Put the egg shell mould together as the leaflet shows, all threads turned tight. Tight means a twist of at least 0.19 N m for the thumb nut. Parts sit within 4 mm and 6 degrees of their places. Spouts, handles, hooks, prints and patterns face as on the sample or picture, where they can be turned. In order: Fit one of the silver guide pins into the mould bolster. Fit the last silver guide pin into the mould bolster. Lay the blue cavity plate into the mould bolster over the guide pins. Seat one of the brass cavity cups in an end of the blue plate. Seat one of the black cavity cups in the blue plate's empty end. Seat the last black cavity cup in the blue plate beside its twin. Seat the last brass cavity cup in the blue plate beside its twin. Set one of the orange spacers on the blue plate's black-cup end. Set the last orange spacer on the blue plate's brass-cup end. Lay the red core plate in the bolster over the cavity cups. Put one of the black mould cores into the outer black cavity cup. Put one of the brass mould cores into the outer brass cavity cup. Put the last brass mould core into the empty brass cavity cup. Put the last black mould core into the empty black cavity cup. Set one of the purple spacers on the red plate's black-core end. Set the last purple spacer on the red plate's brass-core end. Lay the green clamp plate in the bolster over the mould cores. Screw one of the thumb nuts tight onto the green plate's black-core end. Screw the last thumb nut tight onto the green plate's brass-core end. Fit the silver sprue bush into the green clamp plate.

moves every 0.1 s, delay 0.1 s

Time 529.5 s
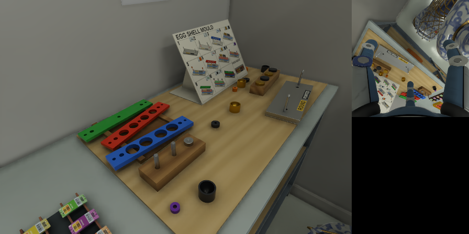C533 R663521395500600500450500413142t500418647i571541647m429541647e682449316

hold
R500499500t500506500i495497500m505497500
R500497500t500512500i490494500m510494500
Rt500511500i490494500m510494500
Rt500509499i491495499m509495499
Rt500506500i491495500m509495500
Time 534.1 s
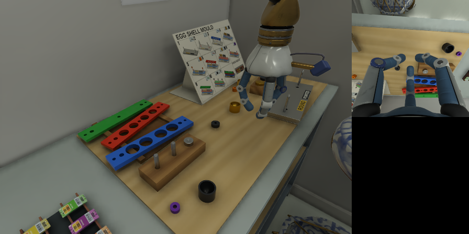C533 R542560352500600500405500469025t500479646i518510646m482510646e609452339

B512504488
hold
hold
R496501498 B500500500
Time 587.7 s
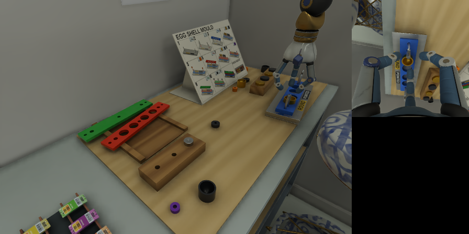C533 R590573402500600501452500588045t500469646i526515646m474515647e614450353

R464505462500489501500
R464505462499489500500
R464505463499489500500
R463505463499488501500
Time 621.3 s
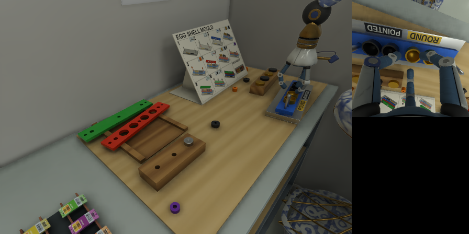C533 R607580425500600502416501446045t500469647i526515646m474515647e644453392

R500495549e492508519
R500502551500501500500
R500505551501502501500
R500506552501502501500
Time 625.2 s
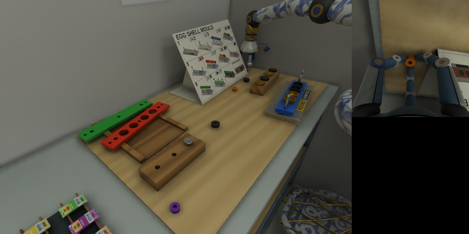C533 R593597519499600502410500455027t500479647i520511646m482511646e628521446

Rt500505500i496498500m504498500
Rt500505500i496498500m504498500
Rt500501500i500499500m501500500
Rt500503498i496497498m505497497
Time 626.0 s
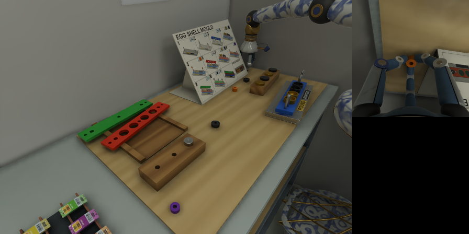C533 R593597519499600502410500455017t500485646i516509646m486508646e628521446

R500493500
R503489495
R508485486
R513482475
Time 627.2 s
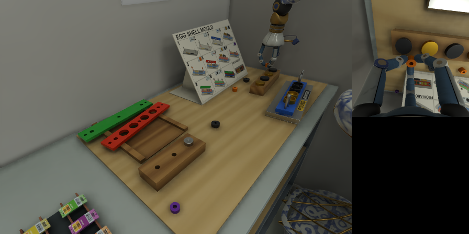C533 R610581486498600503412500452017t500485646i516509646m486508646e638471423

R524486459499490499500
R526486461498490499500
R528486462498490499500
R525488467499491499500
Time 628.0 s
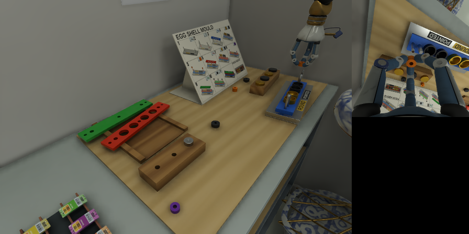C533 R630570454497600503428500430017t500485646i516509646m486508646e655452398

hold
hold
hold
hold
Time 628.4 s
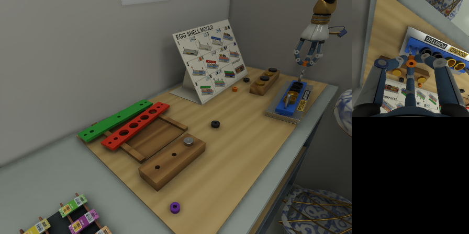C533 R631570453498600502429500429017t500485646i516509646m486508646e655452397

hold
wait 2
R501504501
R502508502499500501500
R502511501
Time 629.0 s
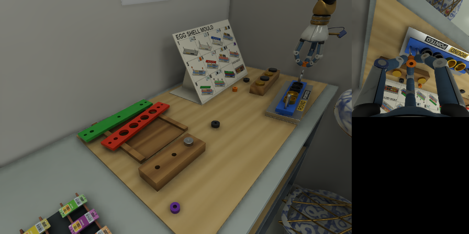C533 R631572453498600501429499429017t500485646i516509646m486508646e655452399

R501512501t500507497i490495495m510493494
R500510500
R500507500
hold
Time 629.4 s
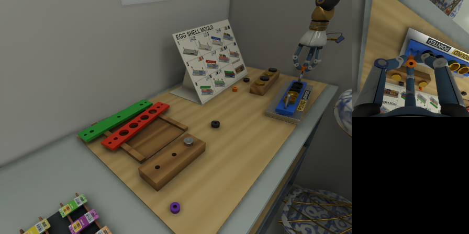C533 R632576454497600501429499429017t500485646i516509646m486507646e654454402

R500501500
hold
hold
hold
R500503500
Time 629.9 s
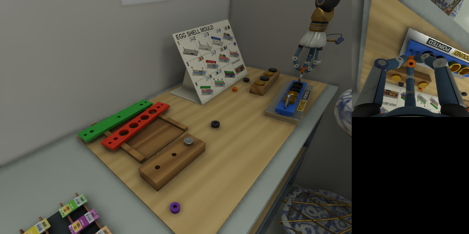C533 R632576454497600501429499429017t500485646i516509646m486507646e654454402

R500508500
R500514500
R500519500
R501520500
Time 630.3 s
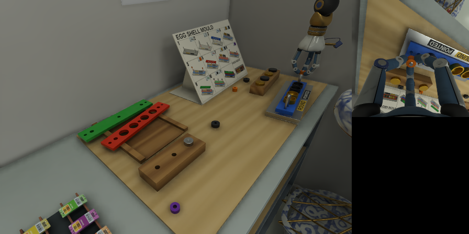C533 R631582454497600501429499429017t500485646i516509645m486507646e652456407

R501518500
R500513500
R500508499
R500504499
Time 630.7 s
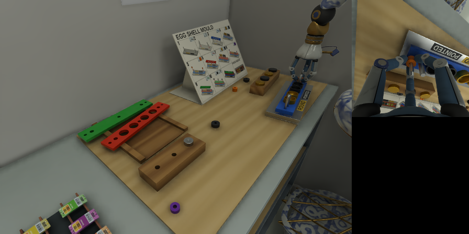C533 R631589454497600501429499429017t500485646i515510645m486507646e650459411

Ri491494496m511495495
hold
hold
Rt500504498i495497498m505497497
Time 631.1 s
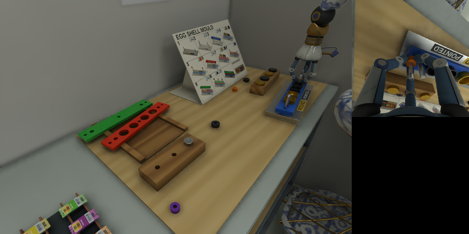C533 R631589454497600501429499429017t500485646i516509646m486508646e650459411

Rt500499500i499500500m500499500
Ri501501500m499500500
Rt500499500m499501500
Rt500498500i502501500m499501500
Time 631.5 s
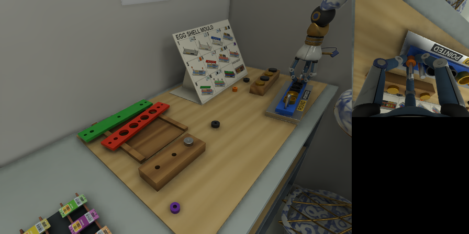C533 R631589454497600501429499429020t500483646i517510646m484508646e650459411

Rt500498500m498501500
Rt500498500
Rt500497500m498501500
hold
Rt500498500m499501500
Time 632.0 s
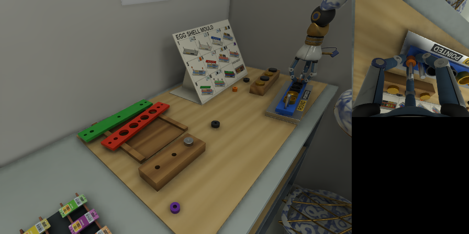C533 R632589454497600501429499429025t500480646i518511646m482510646e650459411

R500497500m499501500
R500492500
R500485500
R500477500i501500500
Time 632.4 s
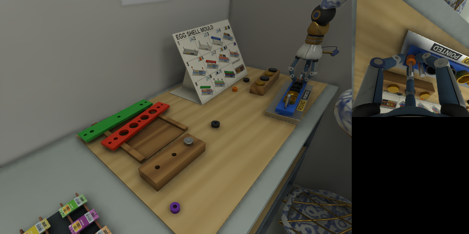C533 R632587453497600501429499429027t500478646i518511646m481510647e651457409

R499472500500501500500
R496471500500503500500
R486478501499507499500
R471489502499513499500
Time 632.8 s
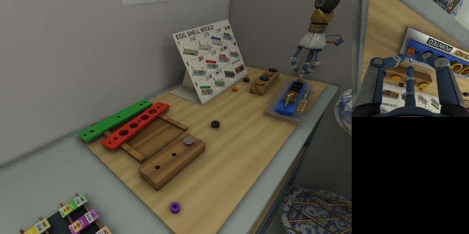C533 R631576453497600502428499431027t500478646i519511646m481510647e654454402

R461498502500517500500
R459502501500518500500
R460504501499517500500
R459505501499517500500e474511505
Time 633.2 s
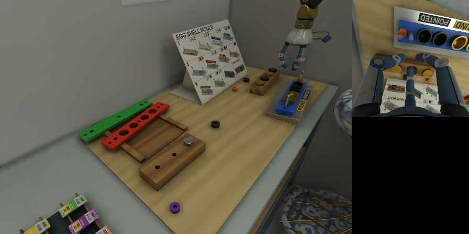C533 R613574454499600501412500453027t500478646i519511646m481510647e644457404

R458505501500518501500
R458505501500518501500
R459505502500518500500
R459505501500518500500
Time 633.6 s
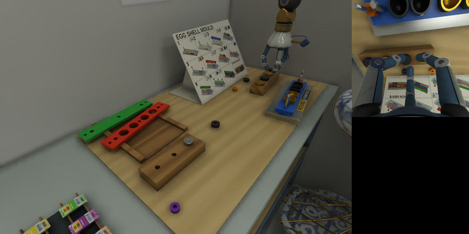C533 R595576455499600500402499478027t500478646i519511646m481510647e632463406

R459505501500517501500
R460505502500517501500
R460507502500518500500
R460509501500518500500
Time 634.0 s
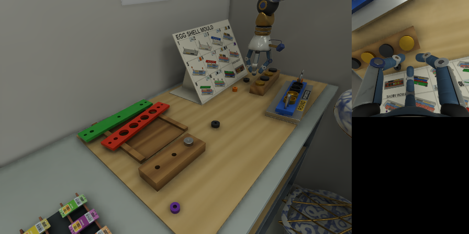C533 R579578456499600500400499502027t500478646i519511646m481510647e623468407

R465512501500516501500
R474515501501513501500
R483515501501510501500
R492512500500507501500
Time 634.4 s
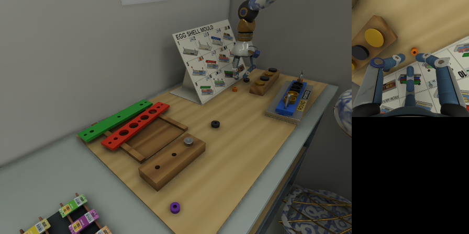C533 R563583457500600500403500526027t500478646i519511646m481510647e613478408

R498507500500503500500
R500502500
hold
hold
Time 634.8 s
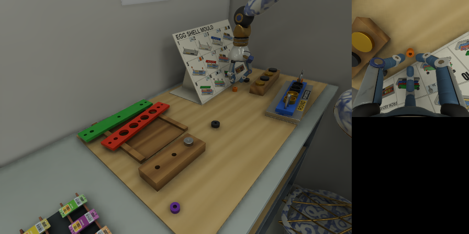C533 R561587457500600500405500532027t500478646i519511646m481510647e610481408

hold
hold
R500503500t500496500i503502500m497502500
R500507500
R500512500m497502500
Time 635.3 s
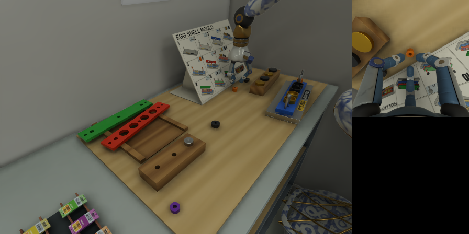C533 R561588457500600500405500532031t500476646i520512646m480511646e610481408

R501517500
R501517500
R500514500
R500511500
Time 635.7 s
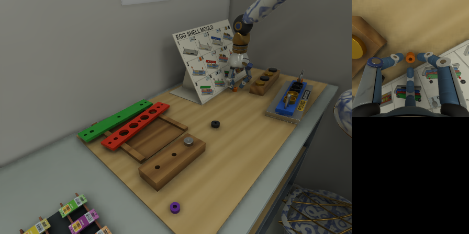C533 R561595457500600500405500532035t500475646i522513646m478513647e608485410

R500507500
hold
hold
R500500500
hold
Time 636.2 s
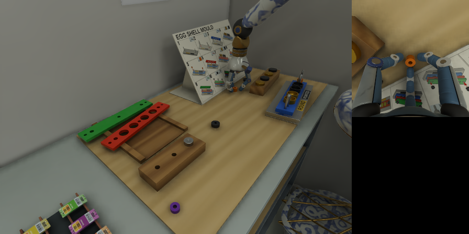C533 R561597457500600500405500532035t500475646i522513646m478513647e607486411

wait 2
Rt500505500i496498500m504498500
hold
Rt500505500i496498500m504498500
Rt500505500i496498500m504498500
Rt500505500i496498500m504498500
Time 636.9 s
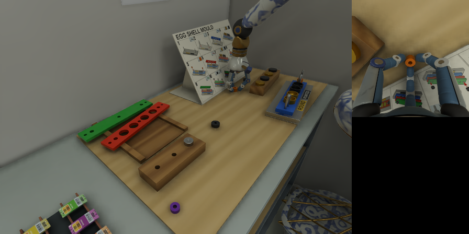C533 R561597457500600500405500532026t500480646i518511646m481511647e607486411

Rt500505500i496498500m504498500
Rt500505500i496497500m504497500
Rt500501499i499499499m502499499
Rt500504498i494496497m506496497
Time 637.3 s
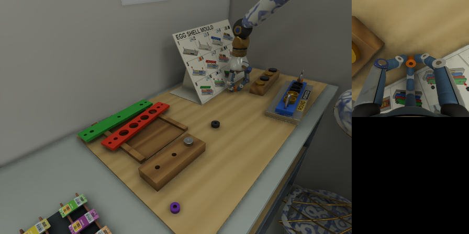C533 R561597457500600500405500532019t500484647i516509647m484509647e607486411

Rt500507496i490494494m510494494
R500498500t500509496i489494494m511494494
R501493499t500508496
R503488495
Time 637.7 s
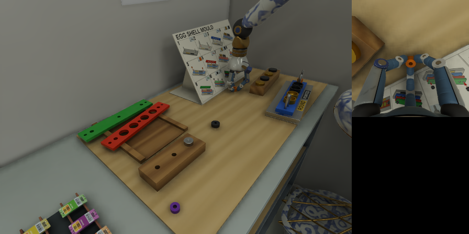C533 R561597457500600500405500532017t500484646i515508646m485508646e608486411

R507484487500498500500m510494495
R512482477500497500500
R517481468500497500500
R520482463500496500500
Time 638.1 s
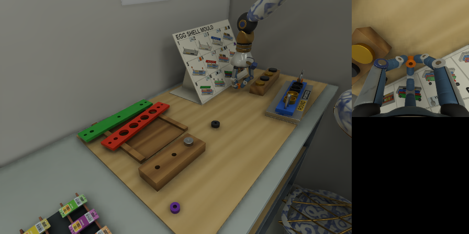C533 R564591451499600501405499530017t500485646i514509646m485508646e611478406

R521483460500496500500
R522483460499496499500
R522483460499496499500
R521483460499496499500
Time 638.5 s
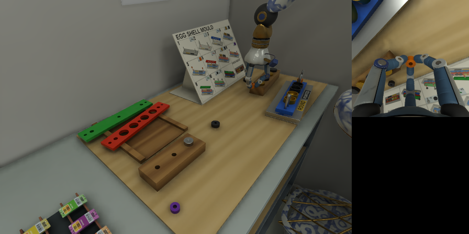C533 R574582431499600501403499523017t500485646i514509646m485508646e623463393

R522483459499496499500
R522484459500496499500
R521484461500496499500
R519485464499496499500
